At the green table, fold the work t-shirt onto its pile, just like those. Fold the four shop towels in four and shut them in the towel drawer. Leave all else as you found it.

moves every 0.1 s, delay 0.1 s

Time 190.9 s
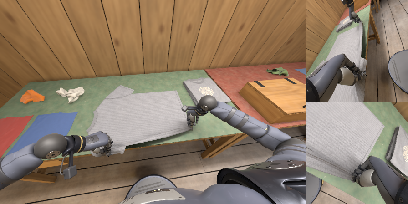C548 R558641331505591460488540591000t515539626i522552626m504550625r488547622l472549609e620590276 L443630290501600496423498436000t514462625i520448626m504448626r488453622l472451609e364577225 E488548

R502501488505500501500 L502517484
R502502488505500501500 L503517485502500500500
R501502490504500500500 L503516487
R501503491503500500500 L502514489501500501500
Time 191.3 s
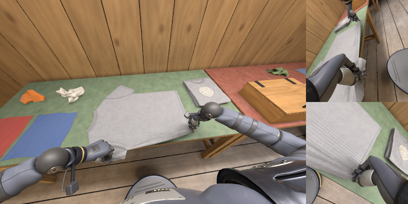C548 R558642326505594467487533593000t515539625i522552626m504550625r488547622l472549609e624585271 L445637283501600499423500436000t514462625i520448626m504448626r488453622l472451609e364575220 E488548

R501502494502500500500 L501511493
R501502496502500500500 L501508495501500500500
R500501498
L500501499
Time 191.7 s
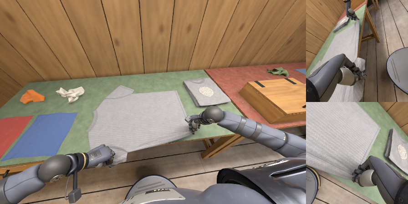C548 R559643325504595469487531594000t515539625i522552626m504550625r488547622l472549609e626583269 L445640281500600500423500436000t514462625i520448626m504448626r488453622l472451609e364576219 E488548

hold
hold
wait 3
R500499501499500500500 L499496504499499500500
R500498502 L498492509498499500500
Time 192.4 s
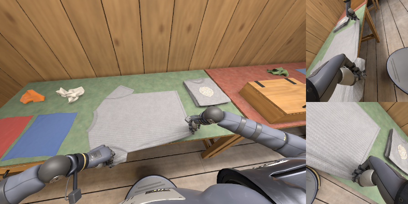C548 R559643325504595469487531594000t515539625i522552626m504550625r488547622l472549609e626583270 L445640282500600500423500436000t514462625i520448626m504448626r488453622l472451609e364576219 E488548

R499497503498500500500 L497488514497500500500
R499497504497500500500 L497485518497500500500
R499497505497500500500 L496484520496500499500
R499496505497500500500 L496484520496500499500
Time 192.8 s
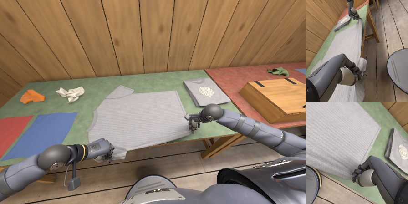C548 R558642326504594466487535593000t515539625i522552626m504550625r488547622l472549609e624585271 L444634288501600495423497436000t514462625i520448626m504448626r488453622l472451609e364578224 E488548

R499496505497500499500 L496485521496500500500
R499497505497500499500 L496486522496500500500
R499497505497500500500 L496487522495500499500
R498497505496500500500 L496487522495500499500
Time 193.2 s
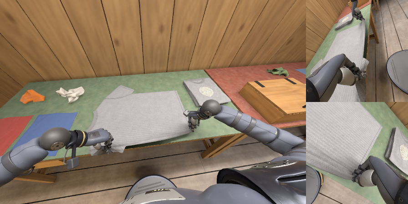C548 R558640328505592461488539591000t515539625i522552626m504550625r488547622l472549609e622587274 L442628297502599488423494436000t514462625i520448626m504448626r488453622l472451609e366581232 E488548

R498498505496500499500 L496487522495500499500
R499498506497500499500 L496488522496500500500
R499498506497500500500 L495489523496500500500
R498498505497500500500 L495490523495500499500
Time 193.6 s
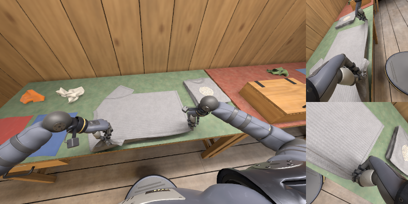C548 R557639330506590457488543589000t515539625i522552626m504550625r488547622l472549609e620589277 L440623305502598483423491437000t514462625i520448626m504448626r488453622l472451609e368583239 E488548

R498498505497500499500 L495490524495500499500
R498498506496499499500 L495491524495500500500
R499499507496500500500 L496493524494500500500
R499500507496500500500 L496496525494500499500
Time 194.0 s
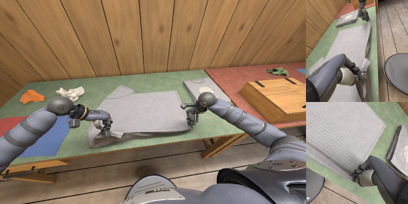C548 R556638332507588452488548587000t515539625i522552626m504550625r488547622l472549609e617591280 L438619315503597475423486438000t514462625i520448626m504448626r488453622l472451609e371585249 E488548

R499501507496500499500 L496500525494500499500
R499501507497500499500 L496504525494500499500
R499502507497500500500 L497508525494500500500
R499503508497500500500 L497510524495500500500
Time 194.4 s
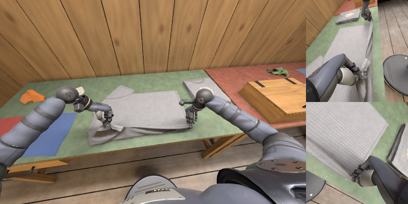C548 R556639335507585447488553584000t515539625i522552626m504550625r488547622l472549609e614593285 L437621327505593465423481439000t514462625i520448626m504448626r488453622l472451609e378587263 E488548

R499504508496500499500 L497511523495500500500e513500521
R499505507496500499500 L497513522494500499500e513499521
R499505507497500499500 L497514522495500499500
R499505507497500500500 L497514521495500500500
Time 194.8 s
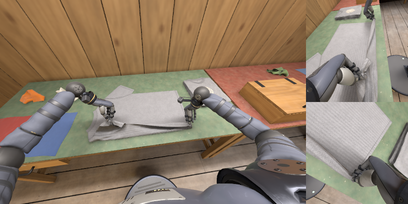C548 R556640338508582443489557581000t515539625i522552626m504550625r488547622l472549609e611594288 L436625335506590458422478441000t514462625i520448626m504448626r488453622l472451609e382586269 E488548

R499505507497500500500 L497515521495500500500
R499506507496500500500 L497516520495500500500
R499506507496500499500 L497517519495500500500
R499506506497500499500 L498518519496500499500
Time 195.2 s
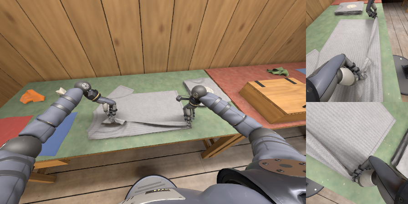C548 R555642341508579439489562578000t515539625i522552626m504550625r488547622l472549609e607596291 L434631343506587450422473443000t514462625i520448626m504448626r488453622l472451609e390587278 E488548

R499507505497500499500 L498519517497500499500
R500507505497500500500 L498519515497500500500
R499506505498500500500 L499518513497500500500
R499505504498500500500 L499517511497500500500
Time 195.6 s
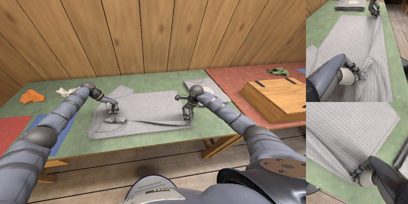C548 R555645343509576435490565575000t515539625i522552626m504550625r488547622l472549609e604597293 L434639350508584446422471445000t514462625i520448626m504448626r488453622l472451609e400586287 E488548

R500504503e498496505 L499512509
R500503502499500500500e501494505 L499508506499500500500
Re501496503 L500504502
hold
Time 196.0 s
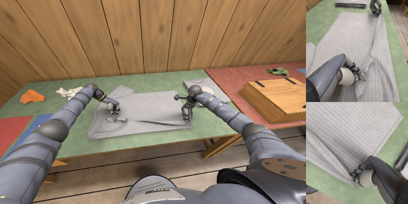C548 R555647344509574434490567574000t515539625i522552626m504550625r488547622l472549609e603596295 L433644353508582443422470446000t514462625i520448626m504448626r488453622l472451609e408585292 E488548

L500500500
hold
hold
R500500500501500500500 L499500503502500501500
R500500500502500500500 L499501506505500501500
